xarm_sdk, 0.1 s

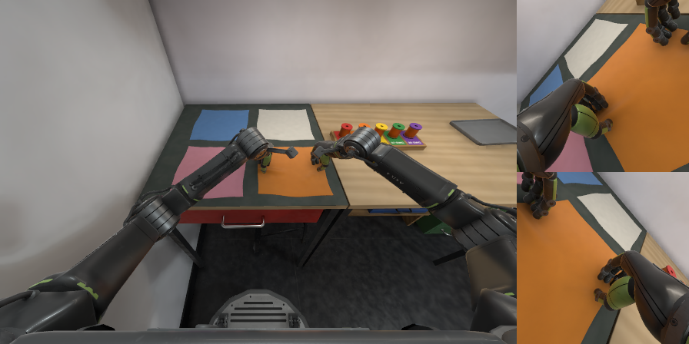R 559 -221 834, 2 1 -100, 97 24 3, 18, tips 16 33 122, 21 65 124, 4 67 125, -12 64 122, -28 67 109. L 555 -27 835, 1 0 -100, -97 24 -1, 23, tips 15 -29 124, 21 -65 125, 4 -69 125, -12 -65 122, -28 -67 110. Base. Head 0 49. Camera 101 -2 1323, 66 0 -75, 0 -100 0
right.set_servo_cartesian([558.9, -221.0, 834.5, 178.5, -0.1, 104.1])
right.set_gripper_position(162)
right.move_thumb(15.9, 33.0, 122.4)
right.move_index(20.9, 65.2, 124.3)
right.move_middle(4.1, 67.4, 124.8)
right.move_ring(-12.2, 64.5, 121.7)
right.move_little(-28.0, 66.9, 109.4)
left.set_servo_cartesian([554.6, -27.4, 835.0, -179.2, -0.1, -104.1])
left.set_gripper_position(207)
left.move_thumb(15.2, -28.7, 123.8)
left.move_index(20.9, -65.4, 125.0)
left.move_middle(4.2, -68.8, 125.2)
left.move_ring(-12.3, -64.6, 121.8)
left.move_little(-27.7, -67.1, 109.7)
base.move(0.0, 0.0, 0.0)
head.move(-0.1, 48.7)

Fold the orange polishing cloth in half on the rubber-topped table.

right.set_servo_cartesian([559.0, -221.0, 834.5, 178.5, -0.1, 104.1])
right.set_gripper_position(0)
right.move_thumb(17.9, 53.0, 115.4)
right.move_index(19.9, 53.2, 121.3)
right.move_middle(4.1, 61.4, 122.8)
right.move_ring(-12.2, 63.1, 121.7)
right.move_little(-28.0, 65.0, 109.4)
left.set_servo_cartesian([554.4, -27.3, 832.8, -179.3, -0.1, -104.0])
left.set_gripper_position(0)
left.move_thumb(17.2, -51.7, 116.8)
left.move_index(20.9, -53.4, 122.0)
left.move_middle(4.2, -61.8, 123.2)
left.move_ring(-12.3, -62.9, 121.7)
left.move_little(-27.7, -64.1, 109.7)
base.move(0.0, 0.1, 0.0)
